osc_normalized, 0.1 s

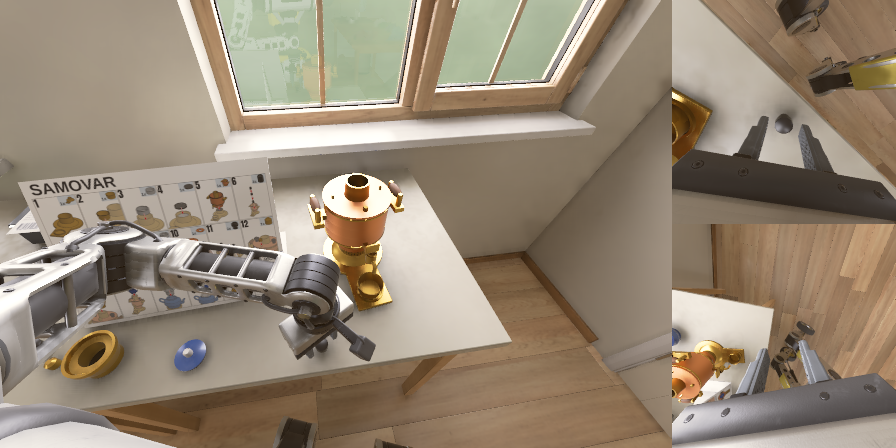R 319 -320 364, 0 0 -100, -73 -68 0, 42. L 274 74 35, 0 0 -100, -75 66 0, 43. Base. Head 11 46. Camera 119 15 523, 68 13 -72, 19 -98 0

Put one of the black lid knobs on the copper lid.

[0.000, 0.000, 0.000, 0.000, 0.000, 0.000, 0.24, -0.001, 0.001, -0.025, 0.000, 0.000, 0.000, 0.21, 0.000, 0.000, 0.000, 0.000, 0.000]
